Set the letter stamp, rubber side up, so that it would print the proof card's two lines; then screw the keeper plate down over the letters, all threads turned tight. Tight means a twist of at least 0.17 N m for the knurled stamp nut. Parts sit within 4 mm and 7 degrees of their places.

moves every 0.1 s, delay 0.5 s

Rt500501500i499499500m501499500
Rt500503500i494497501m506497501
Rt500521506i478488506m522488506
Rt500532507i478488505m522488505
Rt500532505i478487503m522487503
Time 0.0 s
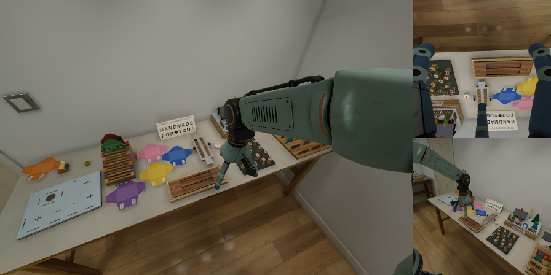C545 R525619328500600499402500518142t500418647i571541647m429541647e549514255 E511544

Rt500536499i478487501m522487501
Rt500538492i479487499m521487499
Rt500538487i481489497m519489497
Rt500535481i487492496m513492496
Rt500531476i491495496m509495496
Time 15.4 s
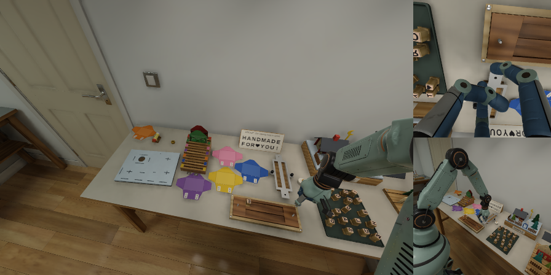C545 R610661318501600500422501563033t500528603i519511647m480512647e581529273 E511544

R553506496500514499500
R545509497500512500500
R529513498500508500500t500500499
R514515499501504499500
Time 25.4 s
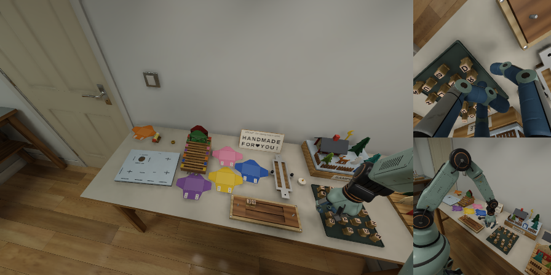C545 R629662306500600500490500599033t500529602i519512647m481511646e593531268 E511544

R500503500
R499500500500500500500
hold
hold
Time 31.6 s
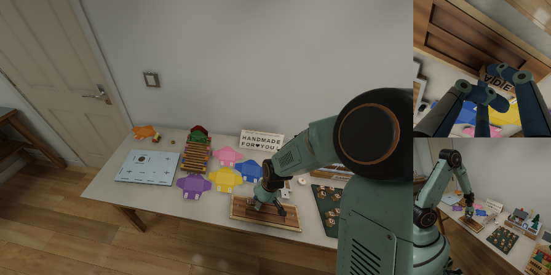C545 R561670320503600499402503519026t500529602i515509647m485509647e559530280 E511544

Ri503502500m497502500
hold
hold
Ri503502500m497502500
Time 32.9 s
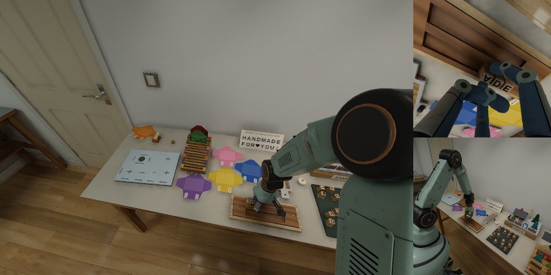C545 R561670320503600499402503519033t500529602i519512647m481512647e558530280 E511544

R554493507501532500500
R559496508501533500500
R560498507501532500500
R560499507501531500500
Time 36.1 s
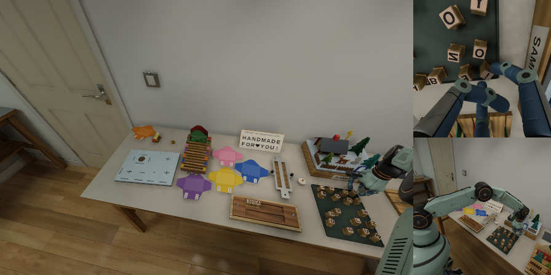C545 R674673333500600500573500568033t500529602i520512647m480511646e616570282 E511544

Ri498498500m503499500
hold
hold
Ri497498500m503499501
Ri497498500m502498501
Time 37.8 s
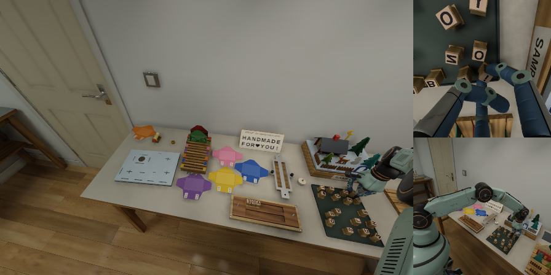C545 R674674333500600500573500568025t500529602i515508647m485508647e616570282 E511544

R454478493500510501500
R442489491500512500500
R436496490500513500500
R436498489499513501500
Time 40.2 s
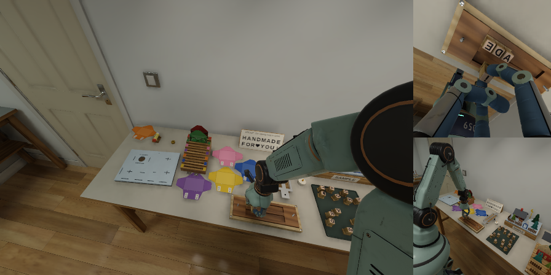C545 R548663313499600500598501483026t500529602i514509647m485509647e554523272 E511544

R497502502501499500500
R494503504501498500500
R496504503
R499504501
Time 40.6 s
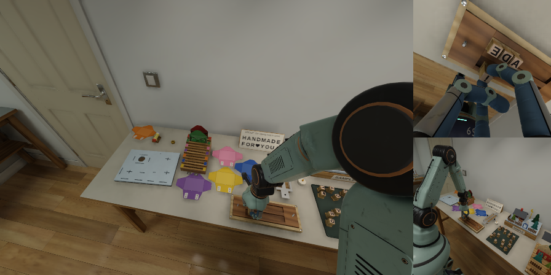C545 R548666313499600499598501482026t500529602i514509647m485509647e553525275 E511544

R500505500
R499505500
R499505500
R499504500
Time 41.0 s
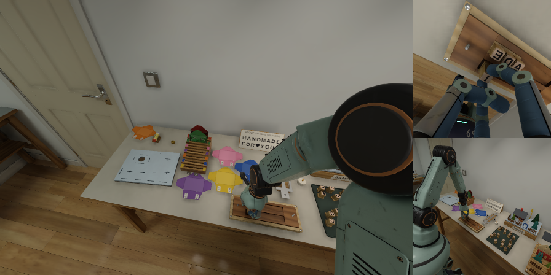C545 R546667314499600500599501484026t500529602i514509647m485509647e552526276 E511544

R499502500
R499501500
hold
hold
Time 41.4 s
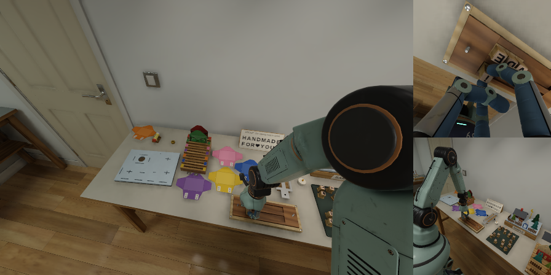C545 R546669314499600500599501484026t500529602i514509647m485509647e552527277 E511544

Ri503501500m497502500
hold
Ri502502500
Ri502502499m497502499
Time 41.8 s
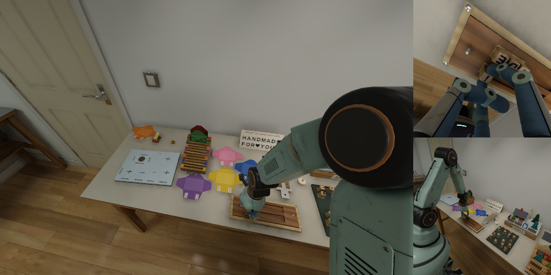C545 R545670314499600500599501484026t500529602i514509647m485509647e552528278 E511544

Rm499501500
Ri503502500
Ri505502502m501500501
Ri506503502m501499500
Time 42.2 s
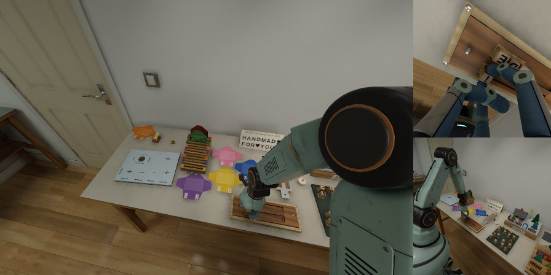C545 R545670314499600500599501484029t500529602i516510647m482510647e552528278 E511544

Ri507502502
hold
Ri506501502
Ri504500501
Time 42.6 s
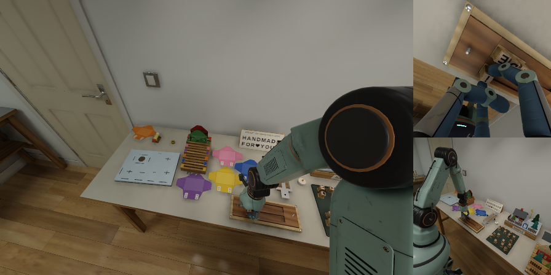C545 R545670314499600500599501484031t500529602i517511646m481511647e552528278 E511544

hold
R501494500i504500501
R504483500
R517480498
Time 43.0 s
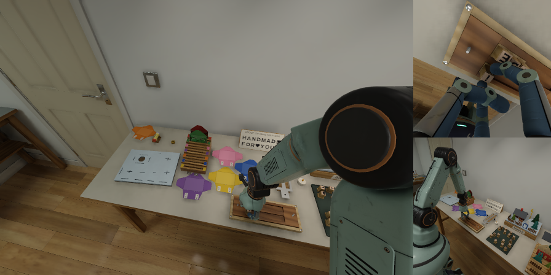C545 R545670314499600500599501484032t500529602i519512647m482510647e552528278 E511544

R536485494500500500500m499501500
R551491491
R558495490
R560497490500499499500
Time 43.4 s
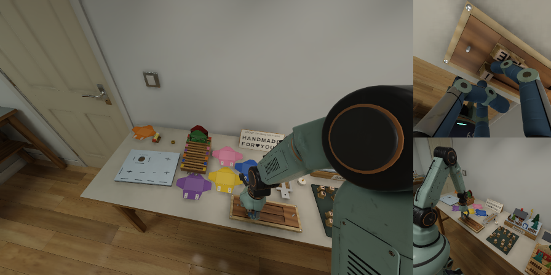C545 R546666313499600500599501484034t500529602i523511648m482510647e553525275 E511544

R559498490
R559499490
R560500491
R560500490499499498500
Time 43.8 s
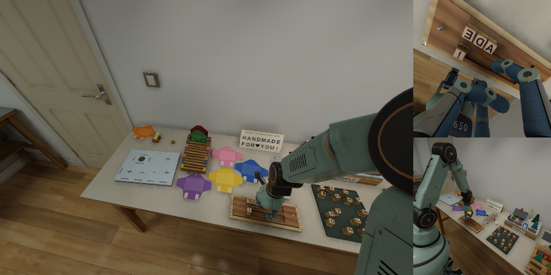C545 R566662310498600500599502484035t500529602i523511648m481511647e562522269 E511544

R560500490
R560501490
R561501490
R560501490500499499500
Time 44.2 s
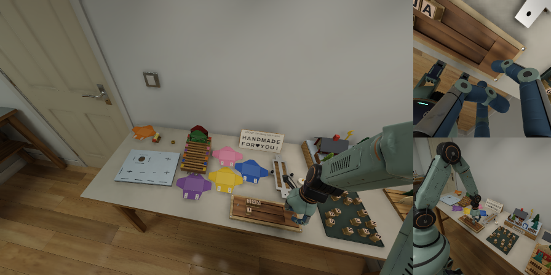C545 R592661306498600501599502485035t500529602i523511648m481511647e573522267 E511544

R560501490
R560502490
R559504491
R554507492
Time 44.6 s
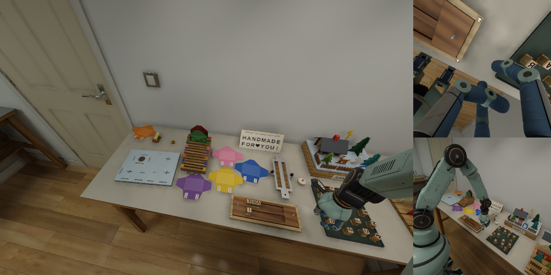C545 R617661302499600500599501486035t500529602i523511648m481511647e585526266 E511544

R546509492500499498500
R532512494
R517514497
R506512500
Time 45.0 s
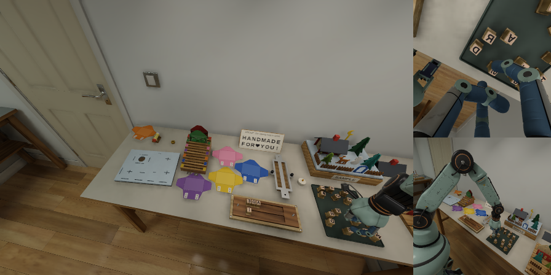C545 R643662297499600500599501486035t500529602i523511648m481511647e599532265 E511544

hold
hold
hold
R500501500
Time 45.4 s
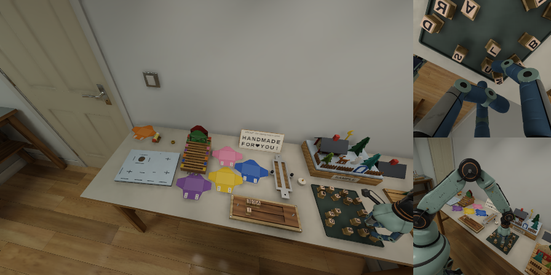C545 R658667295500600500599500487035t500529602i523511648m481511647e608539265 E511544

R500505499
R500508498
R500510498
R500510500
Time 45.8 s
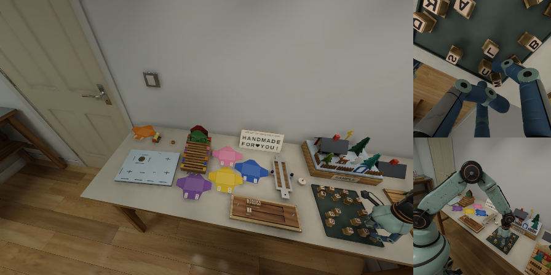C545 R658669295500600500599500487035t500529602i523511648m481511647e608540266 E511544

R500508501
R500504500
hold
R500501500
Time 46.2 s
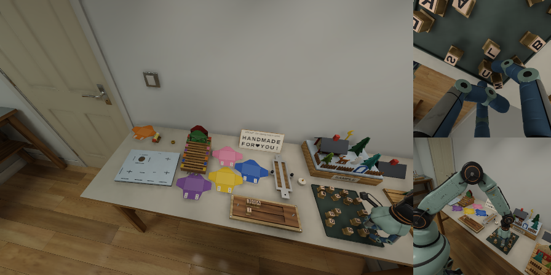C545 R658672294500600500599500487035t500529602i523511648m481511647e610541266 E511544

hold
R500500500
hold
hold
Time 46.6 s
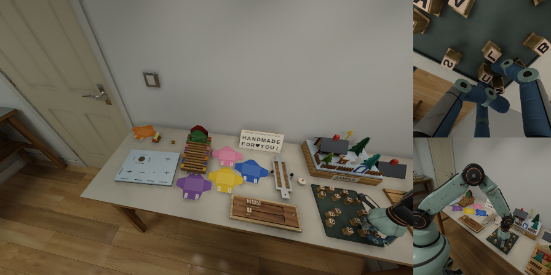C545 R658674294500600500599500487035t500529602i523511648m481511647e611543267 E511544

hold
R500500499
hold
hold
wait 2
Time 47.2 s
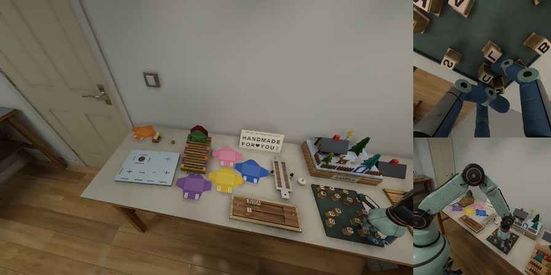C545 R658674294500600500599500487035t500529602i523511648m481511647e611543267 E511544

Ri497499500m503498500
Ri497500500
Ri496500500
Ri496499500m503498500
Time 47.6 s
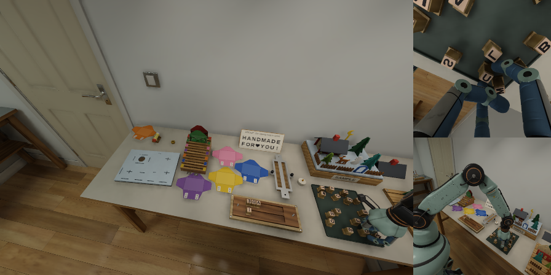C545 R658674294500600500599500487035t500529602i523511648m481511647e611543267 E511544

Ri496498500m504498500
Ri496498499m503498499
Ri496498499
Ri495498499m502499499
Ri495498499m503499499
Ri495498499m504500499
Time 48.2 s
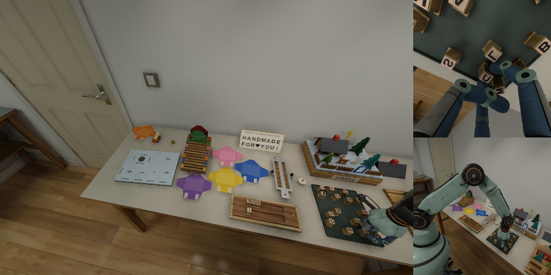C545 R658674294500600500599500487030t500529602i519511648m484509647e611543267 E511544

Ri494498497m506500498
Ri493498498m507500498
R500498500i493499497m508500497
R500487500
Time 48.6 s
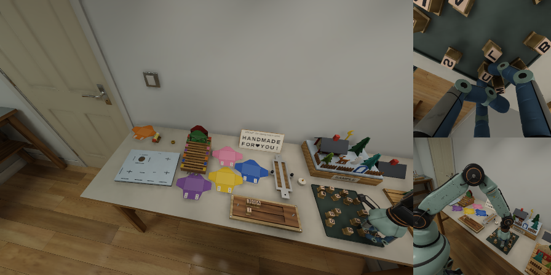C545 R658674294500600500599500487027t500529602i516509648m485508647e611543267 E511544

R498476500
R486469502
R471470505
R456478508500501500500
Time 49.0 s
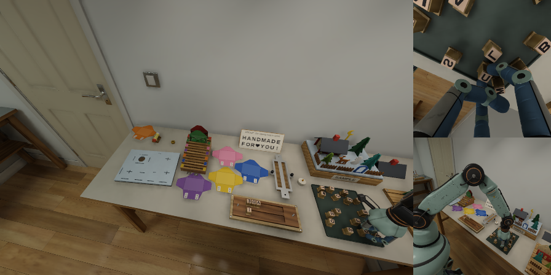C545 R658674294500600500599500487026t500529602i516508648m485508647e610542267 E511544

R445488509
R441494510
R441497510
R441499510501501501500
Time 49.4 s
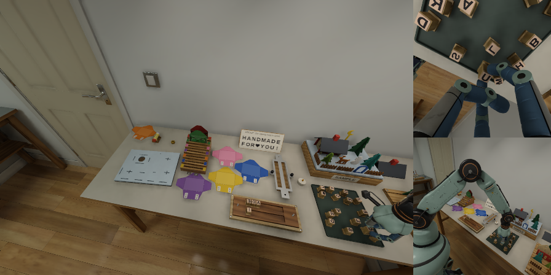C545 R654663295501600501599500487026t500529602i516508647m486508647e602534264 E511544

R441499510
R441499510
R441500510
R441501510
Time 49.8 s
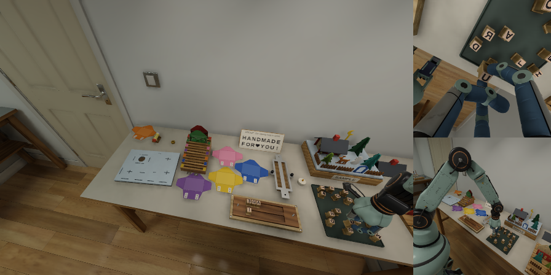C545 R631658299501600500599499487026t500529602i516508647m486508647e588525264 E511544

R440500510501501501500
R441500511
R441501511
R441503510
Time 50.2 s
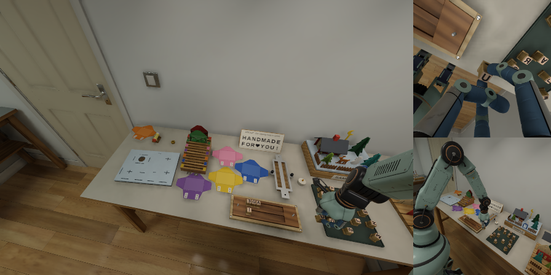C545 R605658303501600501599499486026t500529602i516508647m486508647e576521264 E511544

R443504510
R451509509
R463514507500501501500
R480517504
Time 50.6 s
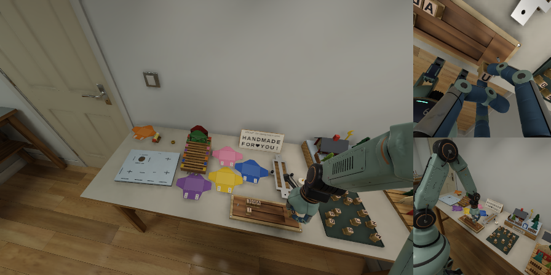C545 R579658308501600502599499485026t500529602i516508647m486508647e564519265 E511544

R494517502
R500511501501500501500
hold
hold
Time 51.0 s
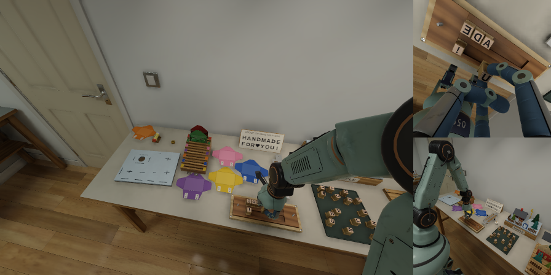C545 R556661311502600502599499485026t500529602i516508647m486508647e556522270 E511544

hold
R497501500499502500500
R495502501499504499500
R496502501
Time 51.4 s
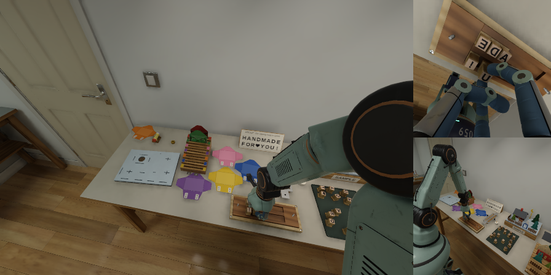C545 R553666312501600502599500484026t500529602i516508647m486508647e555524273 E511544

R498502500
R500503500
R500504500
R500505501
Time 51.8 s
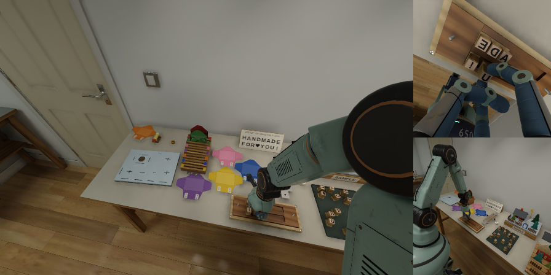C545 R552667312501600502598499482026t500529602i516508647m486508647e554525274 E511544

R500505500
R499505500
R499504500
R499502500
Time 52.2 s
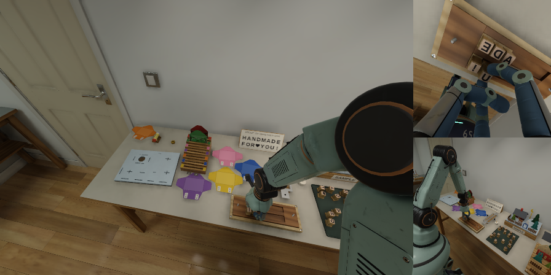C545 R551668312502600501598499480026t500529602i516508647m486508647e554526275 E511544

R499500500
R499500500
hold
hold
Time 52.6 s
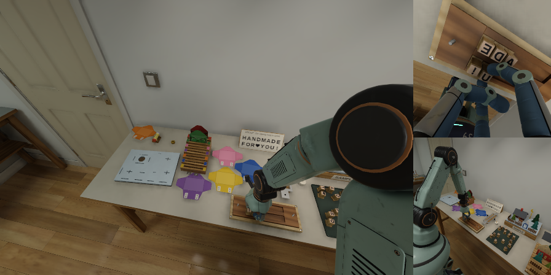C545 R551670312502600501598499480026t500529602i516508647m486508647e554527277 E511544

Ri503502500m497501500
hold
Rm498502500
Ri503502500m498502500
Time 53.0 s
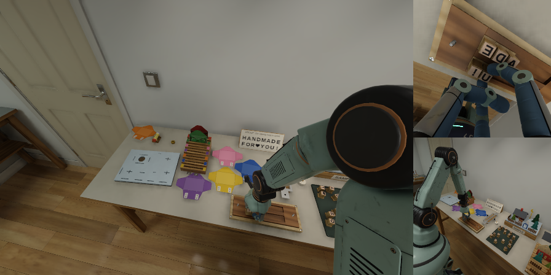C545 R551670312502600501598499480026t500529602i516508647m486508647e554527277 E511544

Ri501501500m497502500
hold
Ri500499500
hold
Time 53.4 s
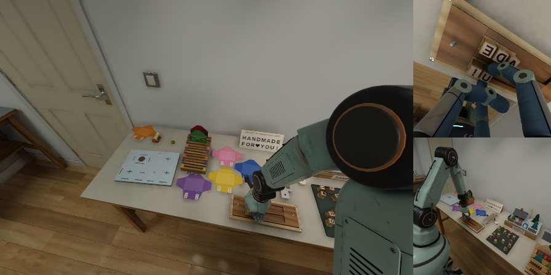C545 R551670312502600501598499480029t500529602i518510647m484509647e554527277 E511544

hold
R503488500499501500500
R508478499499502500500
R526479495500505501500i500501500
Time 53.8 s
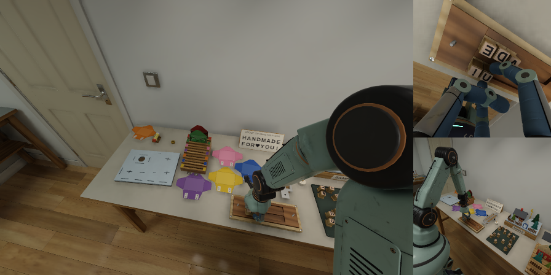C545 R551670312502600501598499480032t500529602i519511647m481511647e554527277 E511544

R544487492500508501500
R556493491500510500500
R560497490500511499500
R561498489500511499500
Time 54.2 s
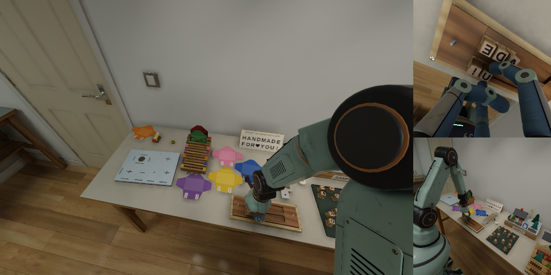C545 R552667312502600501598498480032t500529602i519510647m481511647e555524273 E511544

R562499489500511500500
R562500489499511500500
R562500489499511499500
R562500490500511499500
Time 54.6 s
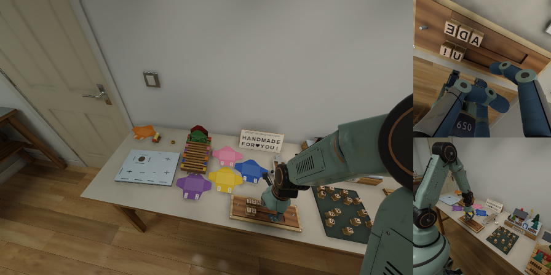C545 R571662309500600501595500468032t500529602i519511647m481511647e565521268 E511544

R562500489500510499500
R562501489499510499500
R562501489499511499500
R562501490500511499500
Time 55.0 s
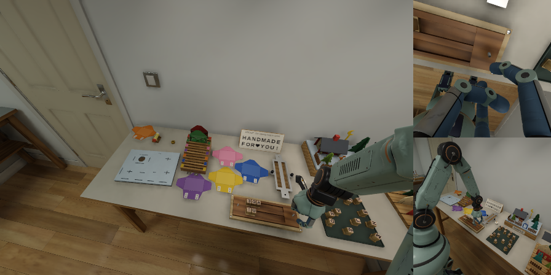C545 R597661304500600501588501453032t500529602i519511647m481511647e577523266 E511544

R562502490500511499500
R561503490499511500500
R560505490499511500500
R553508491500510499500
